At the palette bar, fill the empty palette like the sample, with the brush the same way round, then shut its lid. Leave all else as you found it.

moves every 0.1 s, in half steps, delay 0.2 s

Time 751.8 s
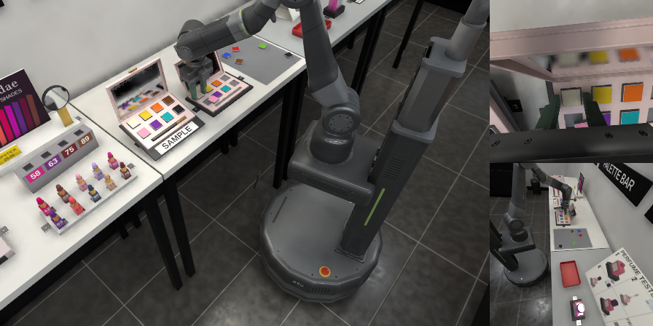C550 R462708503500600500566500575035e533596475

R534452539500492500506
R552464561500486500500
R562482575500482500500
R567494581500482500500
R567496581500482500500
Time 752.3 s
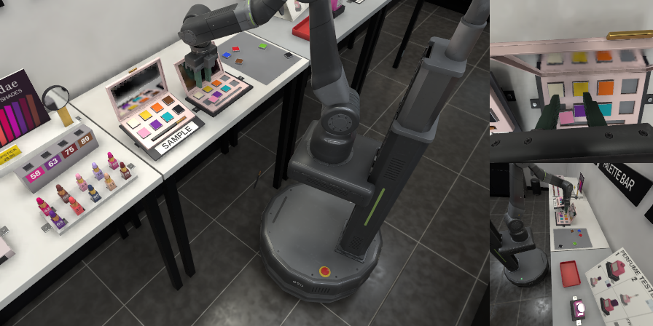C550 R470699513499600500560501580035e543593478

R567498581502480498500
R565500583502480498500
R564500585500482500500
R560500586500482500500
R548500588502480500500
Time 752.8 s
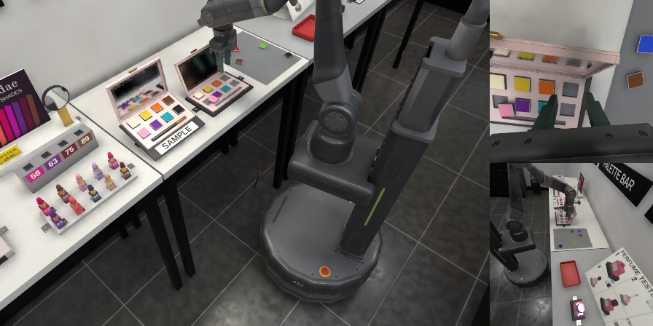C550 R487698535500600500544501590041e549592486

R535502584502482498500
R524514567502486498500
R513526547502490500500
R506528525500494500500
R503522510
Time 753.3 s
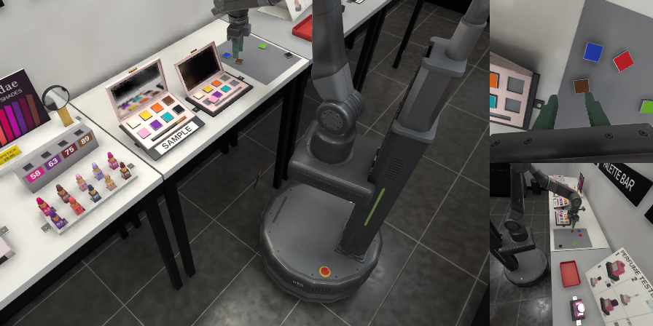C550 R497701556500600500530500595041e547594495

hold
R502502498
hold
hold
hold
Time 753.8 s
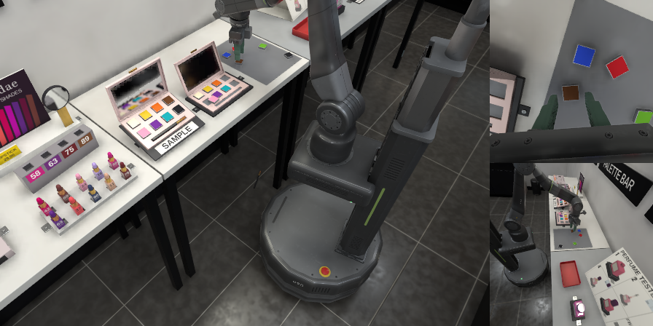C550 R498705559500600499529501596041e545595497

R502508498
R502518498
R500522498
R500522498
R502516498
R502508500
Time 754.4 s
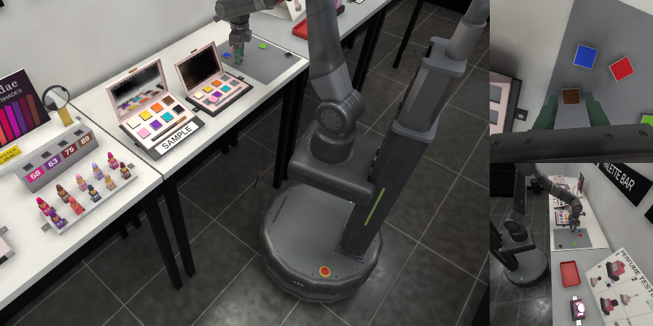C550 R498708558500600499529501596041e544596498

R500502500
hold
R502500498502500500485
hold
R502498498
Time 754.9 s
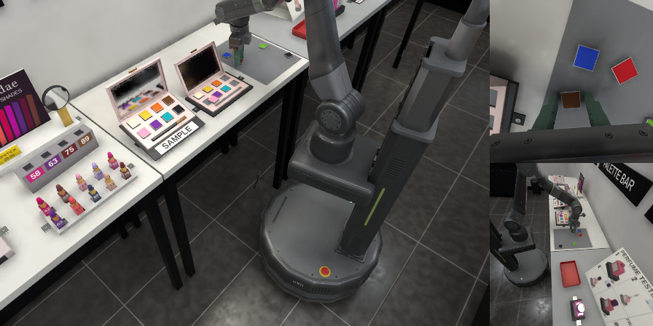C550 R498710559500600500529500596041e543597499

hold
hold
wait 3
R502484498
R501468496
R497446482500508502500
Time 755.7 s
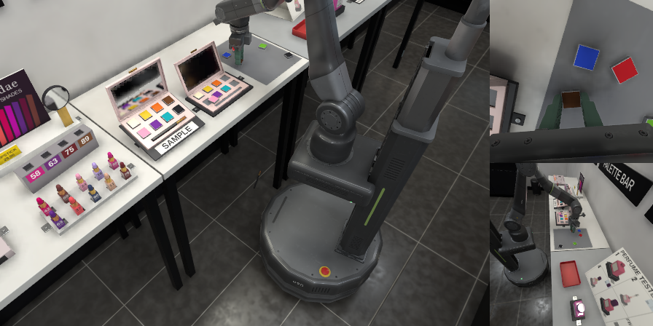C550 R498710558500600500529500596028e543597499

R492436463500516500500
R482452432500526500500
R472480409500534500500
R461496405500538500500
R455502416500536500500
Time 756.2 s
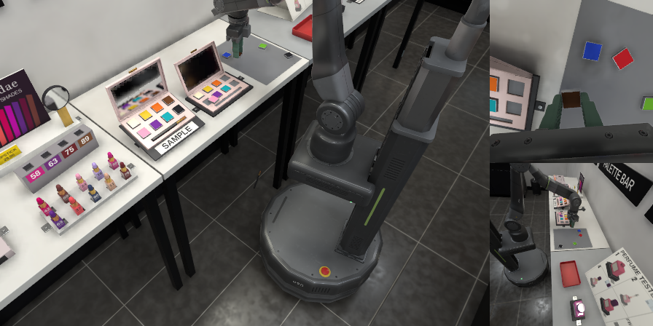C550 R495698548500600500542500591028e549592488

R459514433498530500500
R468524452498522500500
R482526474498512502500
R495520491
R500512498500500500500
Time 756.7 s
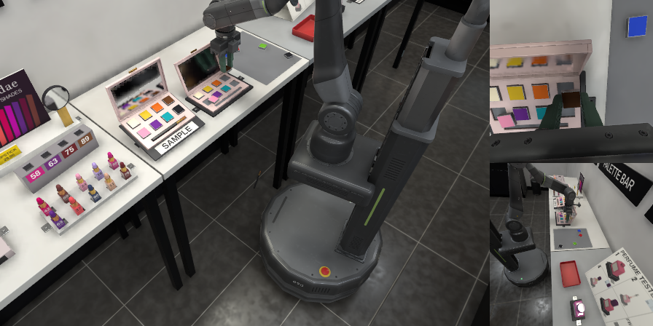C550 R485702530500600500565500576028e546592484

hold
hold
hold
hold
R502506500
R502514500
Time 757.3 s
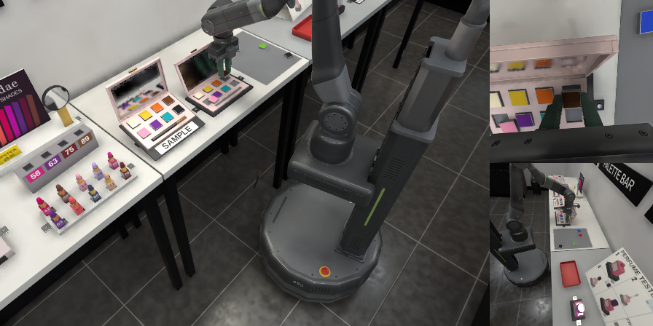C550 R484704530500600500565500576028e545593484

R502514500
R502508500
R502504500
hold
hold
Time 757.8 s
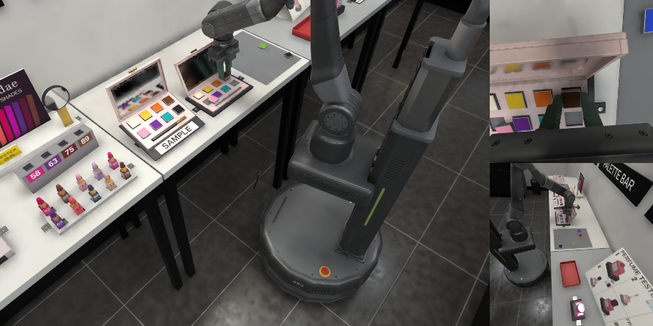C550 R484707530500600500565500576028e543593485

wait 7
R500498502
R500498500
R502498498
hold
hold
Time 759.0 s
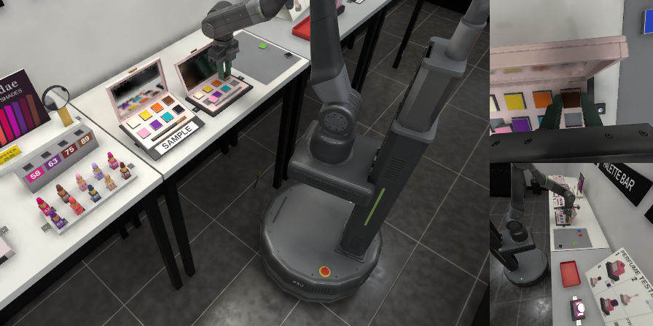C550 R484707530500600500565500576028e543593485

R502498500
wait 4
R502498502
R502498500
hold
R500500498
hold
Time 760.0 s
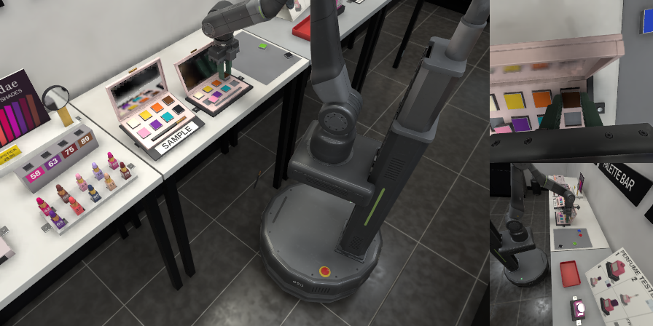C550 R485707530500600500565500576028e544593485

hold
hold
hold
R502500498
hold
hold
R502500500
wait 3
R502504500
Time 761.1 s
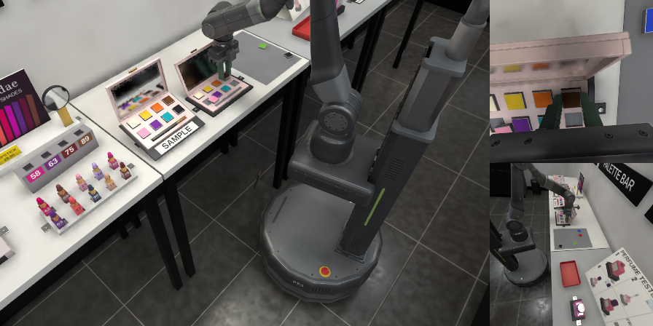C550 R484707530500600500565500576028e543593485

R502508500500500500507
R502508500
hold
hold
hold
hold
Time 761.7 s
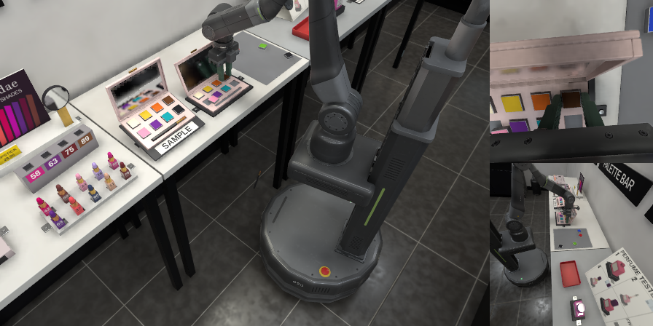C550 R484709530500600500565500576035e542594485

R502496498
R502494498
R502490500500492500500
R500486500500484500503
R500482500500476500500
R502478498500470500500
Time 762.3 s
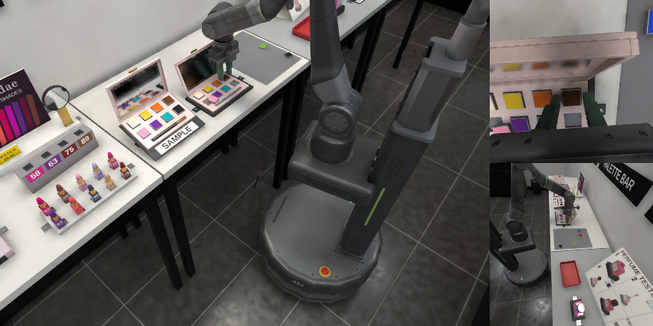C550 R484707530500600500561500579035e543593485

R501478492500466500500
R497478482500464500500
R494484473500464500500
R491490467500466500500
R490496463500466500500
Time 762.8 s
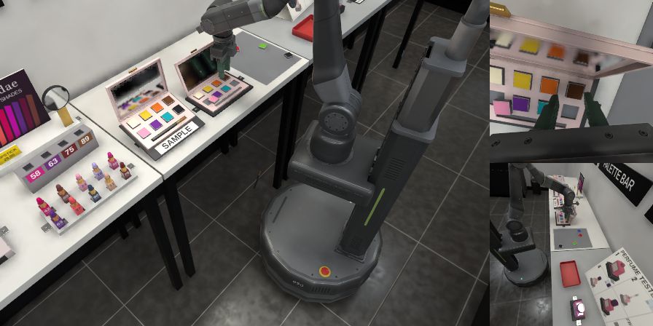C550 R484702527500600500537500593038e546592483

R490498461500464500500
R490500461500466500500
R490500461498466502500
R492500461498466502500
R492500461500464500500
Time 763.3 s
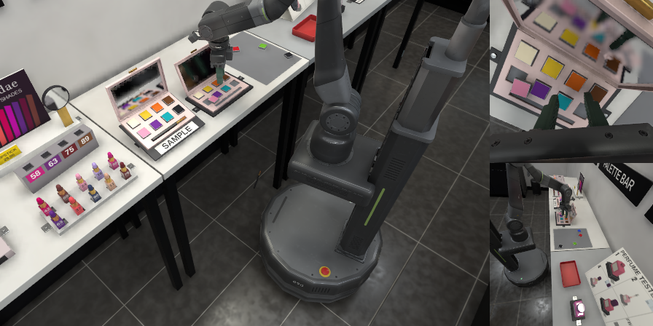C550 R481701516500600500502500600038e547591478

R490500461500466500500
R491500465500466500500
R493500469500466500500
R493500471500464500500
R494500473498466500500
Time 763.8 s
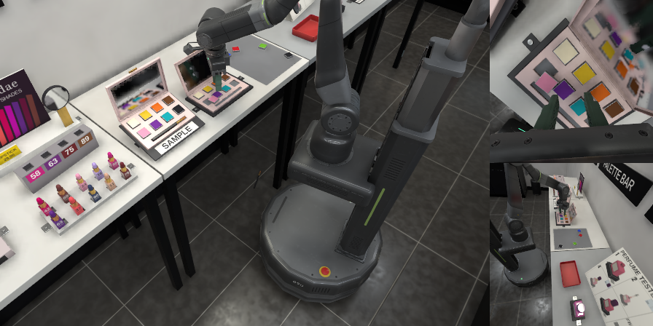C550 R478702507500600500473500596038e548591476

R494500475498466500500
R495500479500466500500
R495500481500466500500
R497500482500464500500
R498500486500464500500
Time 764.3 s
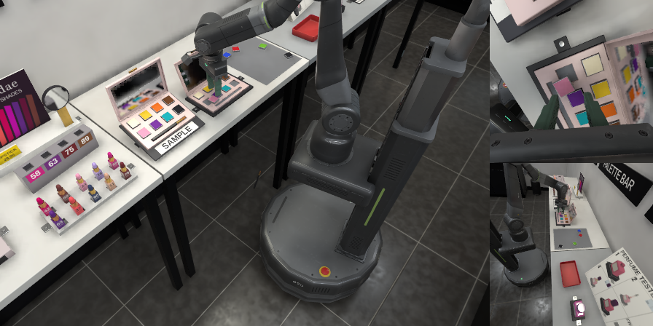C550 R476702500500600500441500581038e547591473

R498498488500466500500
R498498490500468500500
R499500494498472500500
R501500496498480500500
R502498498500490500500
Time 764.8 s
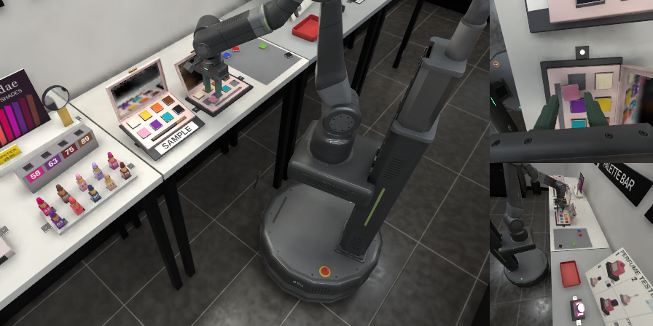C550 R475702497500600500419500559038e547591472

hold
hold
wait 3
R502510502
R502518502
R502520500
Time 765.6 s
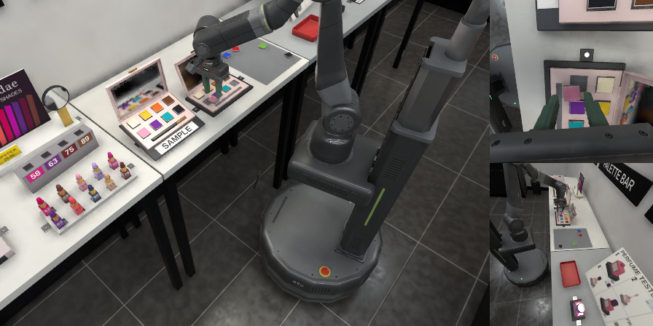C550 R475703497500600500417500556038e547591472

R502518500
R502514500
R500510500
R500504500
hold
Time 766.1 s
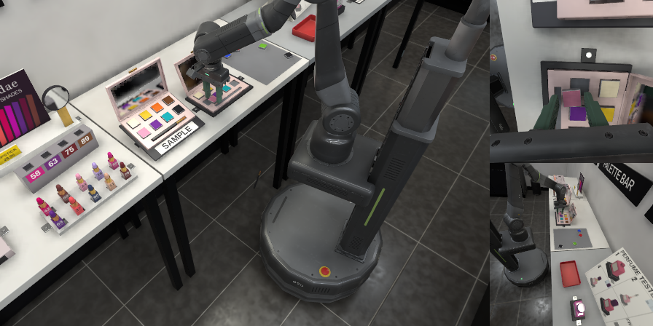C550 R475707497501600500417501556038e544592472

R502498500500500502488
hold
hold
hold
hold
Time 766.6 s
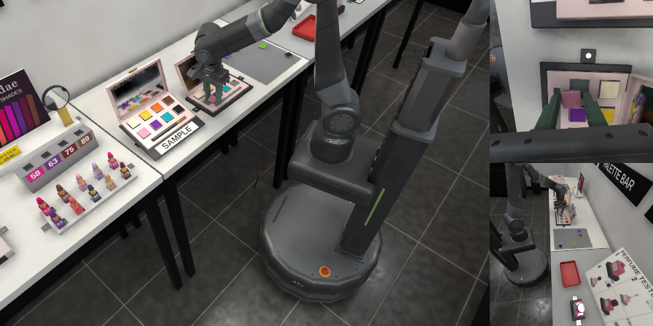C550 R475707497500600500417500556028e544592472

hold
R502494500
R502488500
R500482498
R500482498500502500500
R500488498500508500500
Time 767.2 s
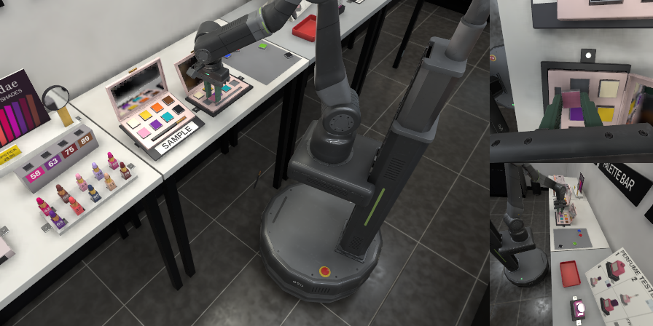C550 R475705497500600500417500556028e545591472

R500494500500516500500
R500498500500526500500
R500500500500534500500
R498500500500538500500
R498500500500538500500
